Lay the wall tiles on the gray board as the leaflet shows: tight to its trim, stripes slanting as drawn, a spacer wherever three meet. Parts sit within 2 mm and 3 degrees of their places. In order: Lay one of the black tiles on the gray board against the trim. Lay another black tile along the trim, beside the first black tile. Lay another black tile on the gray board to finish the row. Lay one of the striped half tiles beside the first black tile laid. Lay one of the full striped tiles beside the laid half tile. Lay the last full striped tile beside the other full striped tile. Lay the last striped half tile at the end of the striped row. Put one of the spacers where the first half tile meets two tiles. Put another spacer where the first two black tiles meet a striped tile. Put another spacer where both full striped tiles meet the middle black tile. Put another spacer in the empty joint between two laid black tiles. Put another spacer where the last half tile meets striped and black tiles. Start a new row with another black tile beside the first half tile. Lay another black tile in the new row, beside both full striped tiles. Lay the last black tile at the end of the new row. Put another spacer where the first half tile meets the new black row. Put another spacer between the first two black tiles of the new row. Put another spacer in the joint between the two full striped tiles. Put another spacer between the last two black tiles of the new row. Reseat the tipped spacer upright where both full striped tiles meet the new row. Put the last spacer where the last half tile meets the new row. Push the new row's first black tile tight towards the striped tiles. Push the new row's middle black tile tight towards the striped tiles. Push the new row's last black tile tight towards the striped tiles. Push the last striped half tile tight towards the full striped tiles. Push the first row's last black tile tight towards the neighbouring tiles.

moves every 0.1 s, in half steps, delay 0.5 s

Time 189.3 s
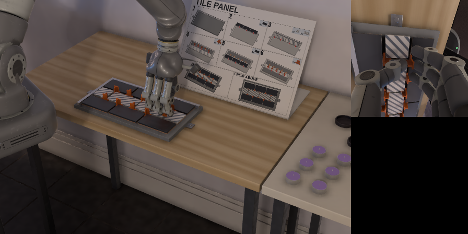C534 R489710579490598483452481414009t500484675i530512677m500516678r470511677e422576587

Rt500503499m500492497
hold
hold
R499498498
R496496498
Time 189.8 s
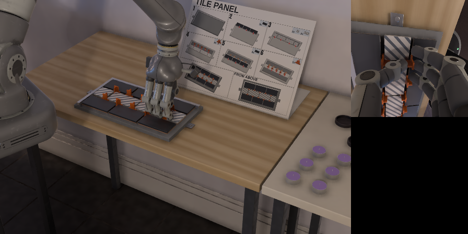C534 R488713579490598484454481413009t500484675i530512677m500516678r470511677e424577587

R494496495
R490496490i500499500
R489500488t500504499m500495498
R491502491
R495504496r500499500
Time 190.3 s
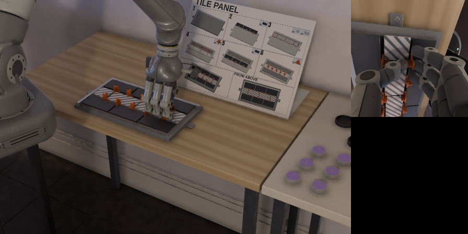C534 R488713579491598484454482413008t500484675i530512677m500516678r470511677e424577587

R499504498
hold
hold
hold
Rt500502500m500496499
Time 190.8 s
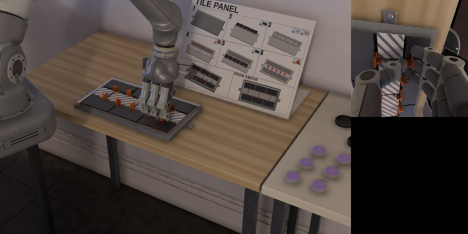C534 R486713577491598484454482413007t500485675i530511677m500514677r470511677e422575586

Rt500499500m500499500
Rt500498500i500502500m500501500r500502500
Rt500497500i500503500m500502500r500503500
Rt500496500i500505500m500504499r500505500
Rt500491500i500510500m500508499r500510500
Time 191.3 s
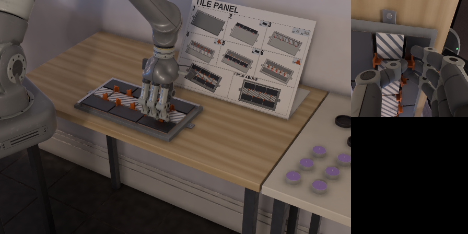C534 R486713577491598484454482413007t500485675i530511677m500515678r470510677e423575586

Rt500491500i500510501m500508500r500511501
Rm500505500
Rt500495501i500504501m500502501r500505501
Rt500496502
Rt500496502
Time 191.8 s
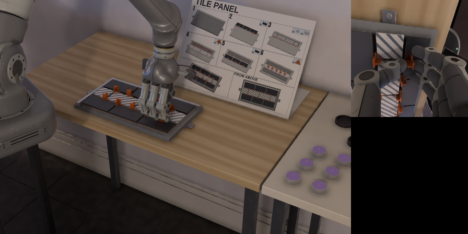C534 R486713577491598484454482413013t500482675i530513677m500518678r470513677e423575586

hold
Rt500496501i500501500
Rt500496501
R500498500t500495501
R499492498502500499500
R499490496505502497500t500498501
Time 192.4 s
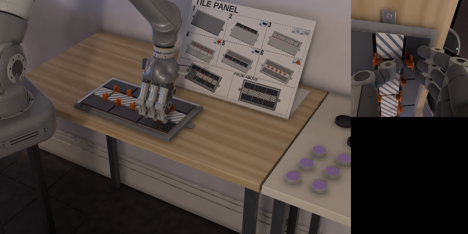C534 R486713576491598484454482413028t500474675i530524678m500525678r470524678e423575586

R500492490507506495500t500502500
R501498492505506497500
hold
hold
hold
hold
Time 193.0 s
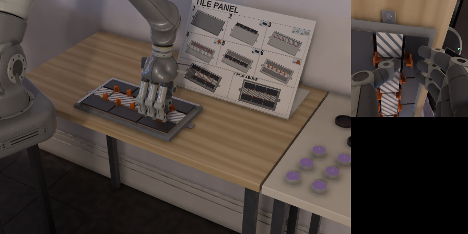C534 R486712576492599487453485413032t500470677i530524678m500525678r470524678e422573584

Rt500510499i500492500m500491499r500493500
R500502500502498499500t500503499i500500501m500498499r500500501
R501502502502496499500t500505498i500498499m500497499r500498499
Rt500505500i500495500m500496500r500495500
Rt500504501i500495500m500496501r500495500
Rt500503501m500496501
R500500500t500504500i500495500m500495500r500495500
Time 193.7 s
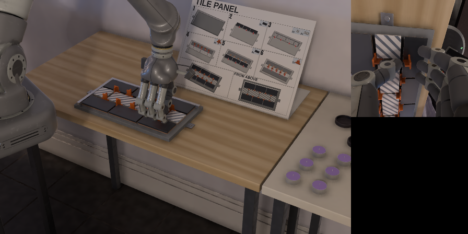C534 R486712575493599488451486414026t500474676i530523678m500523678r470523678e422572583

Rt500503499i500498500m500498500r500498500
R500492500t500506498i500497499m500497499r500497499
R501480502t500507497i500497499m500496498r500497499
R505472507502504499500
R507472510503506498500t500506498i500497499m500494498
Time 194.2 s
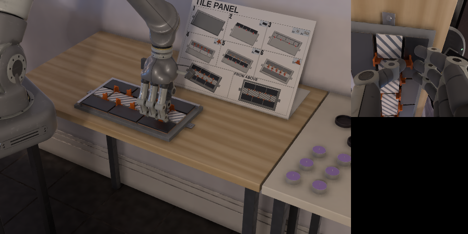C534 R486712575494599489452487413014t500481676i530517678m500517678r470517678e422572582

R508494511503506498500
R508518511503506498500
R506524508502504499500m500493498r500499500
R501516502502502499500
R499508498
